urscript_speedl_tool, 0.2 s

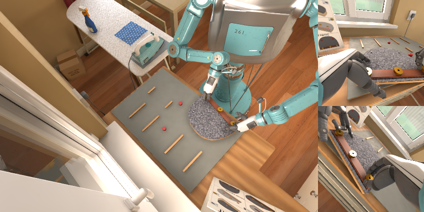R 163 975 565, 1 100 -1, -60 0 -80, 18, tips 17 32 124, 23 63 125, 7 66 125. L 256 986 409, -47 71 51, 70 -5 72, 71, tips 15 13 123, 15 -104 124, 6 -43 74. Base. Camera 1043, -11 88 47, 99 12 0

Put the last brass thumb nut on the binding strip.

speedl(in_tool([0.008, 0.000, 0.000, -0.01, 0.02, 1.08]), a=5) # right
rq_move(244) # right
set_thumb([0.007, -0.072, 0.026]) # right
set_index([0.008, 0.036, 0.012]) # right
set_middle([-0.001, 0.058, 0.024]) # right
speedl(in_tool([0.000, 0.000, 0.000, 0.00, 0.00, 0.00]), a=5) # left
rq_move(61) # left
set_thumb([0.000, 0.000, 0.000]) # left
set_index([0.000, 0.000, 0.000]) # left
set_middle([0.000, 0.000, 0.000]) # left
set_base([0.000, 0.000, 0.00])
